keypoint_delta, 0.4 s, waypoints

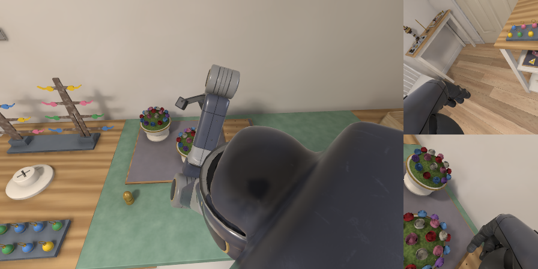R 27 426 527, 16 98 7, -36 0 93, 17, tips 14 25 124, 15 69 125, 6 44 74, -10 40 66, -21 39 59. L -558 344 -273, 0 100 0, 87 0 -50, 96, tips 15 12 123, 21 -106 124, 4 -106 125, -13 -107 122, -28 -104 102. Base. Head -60 43. Camera 638, 0 68 73, 100 0 0

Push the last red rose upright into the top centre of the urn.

R553494492506500506487501507t500500500i499500500m500500499r500500499l500500500 L500500500 B500500500 E501500
